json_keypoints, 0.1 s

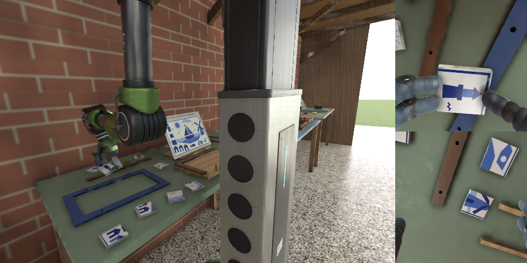R 303 -605 121, 0 0 -100, 90 45 0, 126, tips 0 -75 146, 12 74 147, -12 74 147. L 473 182 60, 38 -3 -92, -90 -24 -36, 42, tips 0 30 129, 12 -29 131, -12 -29 131. Base. Camera -294 455 358, 65 -73 -21, -75 -66 -3
{"right": {"points": [303.5, -605.2, 241.5, 238.1, -638.0, 121.6, 368.9, -572.8, 121.4], "thumb": [0.0, -74.9, 145.6], "index": [11.5, 73.7, 146.7], "middle": [-11.5, 73.7, 146.7]}, "left": {"points": [427.4, 185.6, 170.9, 445.2, 174.7, 48.7, 501.1, 189.6, 71.3], "thumb": [0.0, 29.8, 128.7], "index": [11.5, -29.4, 130.8], "middle": [-11.5, -29.5, 130.7]}, "base": [0.0, 0.0, 0.000]}

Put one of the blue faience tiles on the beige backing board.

{"right": {"points": [303.5, -605.4, 241.6, 238.1, -638.2, 121.6, 368.9, -573.0, 121.5], "index": [11.5, 73.6, 146.8], "middle": [-11.5, 73.6, 146.8]}, "left": {"points": [400.7, 147.0, 169.3, 427.7, 142.6, 50.1, 469.3, 130.7, 69.4], "thumb": [0.0, 14.8, 121.7], "index": [11.5, -17.4, 125.8], "middle": [-11.5, -17.5, 125.7]}, "base": [-0.1, 0.0, 0.000]}
